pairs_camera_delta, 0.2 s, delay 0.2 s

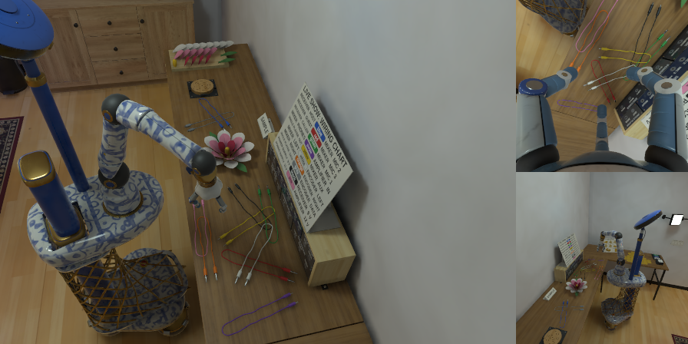R -164 102 1369, -1 51 86, 95 -26 17, 80, tips 0 -48 147, 41 24 147, -41 24 147. Base. Camera 1430, 5 -67 -74

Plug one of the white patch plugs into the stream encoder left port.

position x=+18 y=+17 z=+15 rotation rx=+1.1 ry=+12.3 rz=+12.6 grip=+1 thumb thumb_x=+0 thumb_y=+0 thumb_z=+0 index index_x=+1 index_y=+0 index_z=+0 middle middle_x=-1 middle_y=+0 middle_z=+0 | base forward=+0 left=+0 turn_left=+0.0
